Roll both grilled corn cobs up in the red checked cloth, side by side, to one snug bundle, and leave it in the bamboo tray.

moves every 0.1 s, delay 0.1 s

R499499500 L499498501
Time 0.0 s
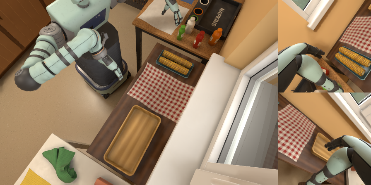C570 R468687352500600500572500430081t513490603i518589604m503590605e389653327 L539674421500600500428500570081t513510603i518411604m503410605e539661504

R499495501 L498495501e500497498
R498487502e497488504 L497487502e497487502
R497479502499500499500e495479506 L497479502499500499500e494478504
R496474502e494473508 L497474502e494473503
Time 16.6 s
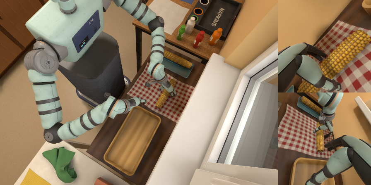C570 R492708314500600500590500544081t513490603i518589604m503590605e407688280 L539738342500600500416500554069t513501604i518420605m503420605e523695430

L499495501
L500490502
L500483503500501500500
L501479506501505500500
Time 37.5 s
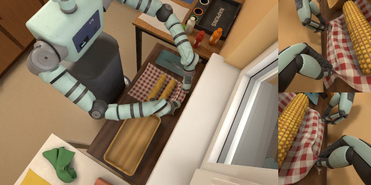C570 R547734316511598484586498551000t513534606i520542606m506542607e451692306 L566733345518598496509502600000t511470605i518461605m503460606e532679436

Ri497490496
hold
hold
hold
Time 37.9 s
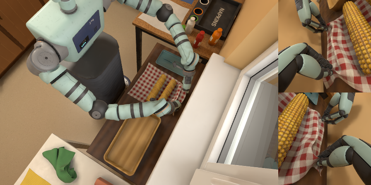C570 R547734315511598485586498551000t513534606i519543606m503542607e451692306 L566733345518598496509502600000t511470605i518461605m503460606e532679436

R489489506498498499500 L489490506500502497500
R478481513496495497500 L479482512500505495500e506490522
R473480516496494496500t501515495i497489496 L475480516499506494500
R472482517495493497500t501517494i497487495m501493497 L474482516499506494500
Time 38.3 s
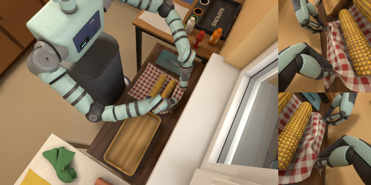C570 R540727320516597481583498556000t512534606i519543606m503542607e444695302 L559727349524597494515502599000t511470605i518460605m503460606e534676444

R472487517495493497500t502519493i498486494m501492496 L473487516499507494500
R473492517496493497500t503521491i499484493 L473492516499508494500
R473496517496492497500t504524490i501483492m501492495 L474496516499508495500
R473500516496492497500t504526489i500482492m501491495 L474500516499507496500
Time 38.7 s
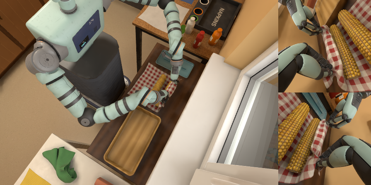C570 R529724327523594475576498565000t512533606i518542606m503541606e435699298 L548724356533594489526502597000t511470605i518460605m503460606e534675455

R475503515497493497500 L476503515499506497500
R478505514498494498500 L479505513499506497500
R481508511498496498500 L482507511499505497500
R484509510499497498500t502520492i498487494m501493496 L484508509499504498500
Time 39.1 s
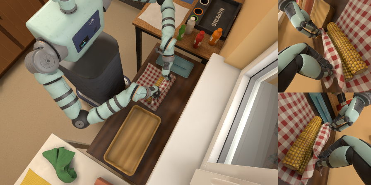C570 R520727333530592474570498572000t513533606i519542605m503541606e428703297 L539726362536592484534502594000t511470605i518460605m503460606e532677462

R487508508499497499500t501515495i498490496m500495497 L487507507500502498500
R489506506499498499500m500495497 L490506506500502498500
R492504504499499499500 L492505505
R495503503 L495502503
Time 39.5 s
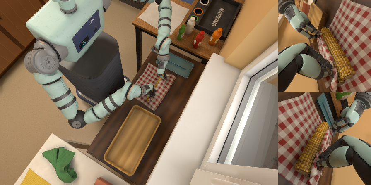C570 R515730336532591473568498574000t512533606i518542606m503541606e423706298 L535730365538591483538502593000t511470605i518460605m503460606e530679465

R497501502 L497500501
hold
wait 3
L499499500
R500499499 L500499500
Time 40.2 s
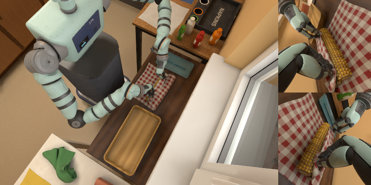C570 R515730336532591473568498574000t512533606i518542606m503541606e423706298 L534730365538591483537502593000t511470605i518460605m503460606e530680465

hold
R499499500
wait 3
Rt501512496i499493497m501497498 Lt504479492i498511495m501506496
R498498501t501500499i500506501m500508500 L498498501t503493497i500498500m500494499
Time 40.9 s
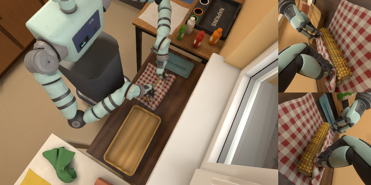C570 R515731336532591473568498574000t512533606i518542605m503541606e423706298 L534730365538591483537502593000t511470605i518460605m503460606e530679465

R498496501t500487499i500515501m500517500 L498496501t502509500i500482502m500484500
R498494501t501484499i500521500m500519500 L498494501t502515500i500479501m500482500
R500488500500499500500t501483499i500518499m501513499 L499488500t501518500i499479500m500486499
R503483498t500490499m501509499 L502483497500501500500t500510500m500489500
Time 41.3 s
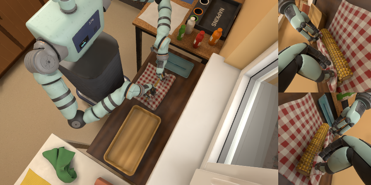C570 R515728336532591473567498574027t513519605i518559606m503558606e424705297 L534728365538591483537502593026t513481605i518442606m504443605e531678466

R510484493501498502500t500496499 L509484491501503502500m500494500
R519488489503496504500t500499500i500501500m500503500 L516488486502504504500
R525493485504495504500 L521493482502505504500
R526499484503495503500 L522499481502505504500
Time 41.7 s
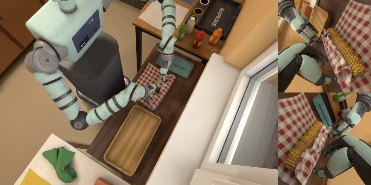C570 R523723332529593478563499577035t513515604i518563606m504563605e431698294 L541723359532593483543502590035t513485604i517436606m504437605e534673459

R521507487502497502500 L518507485501503503500
R513514492501498501500 L511514491i500501500
R501514499 L501515499
R491511505 L492511505
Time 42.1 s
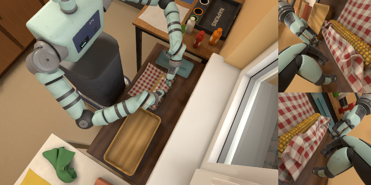C570 R529729328528594481560498580035t513515605i518563606m504563605e435697296 L546729355529594483545502589035t513485605i517437606m504437605e534675453

R485506509 L485506509
R481502512 L480502512
R478500514 L478499513
R476499514 L477499514
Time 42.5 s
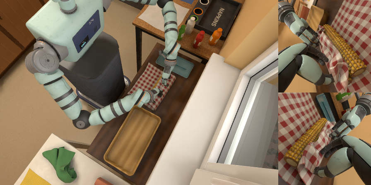C570 R521731333528594481560498580035t513515605i518563606m504563605e429701296 L538731360530594483545502589035t513485605i517437606m504437605e533676458

R475497515e485509500 L475497515
R473496516501500501500 L474496517501501501500
R471498515503499505500 L474497521503501505500
R469499513506499509500 L476499526505500510500
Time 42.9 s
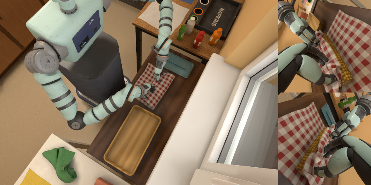C570 R509730340526595483560498580035t513515605i518563606m504563605e423703295 L527730368527595485546502589035t513485605i517437606m504437605e532676466

R467500511510498513500 L479500531507500515500
R467502509512497516500 L481502533509500518500
R469506509510498514500 L481506530508500516500
R473509510507499511500 L481509525506500512500
